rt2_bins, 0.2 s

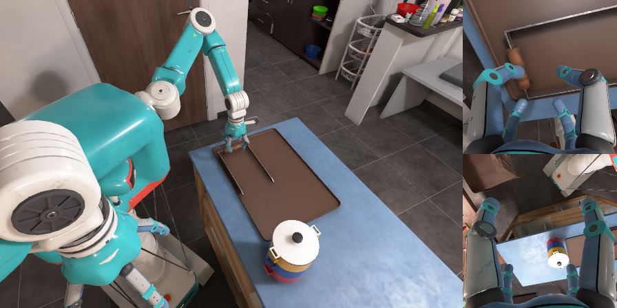R 404 -111 1263, 0 0 -100, 0 100 0, 126, tips 0 -73 123, 72 0 123, 0 72 123, -72 0 123. L 176 488 884, 1 -1 -100, 100 10 1, 60, tips 0 37 124, 36 0 123, 0 -36 123, -37 0 123. Base. Camera 585 -119 1632, -39 55 -74, 81 59 2

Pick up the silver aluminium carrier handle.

0 128 128 128 128 128 128 0 128 128 128 128 128 128 128 128 128 128 128 128 112 139 118 128 128 154 134 128 128 128 128 128 128 128 128 128 128 128 128 128 128 128
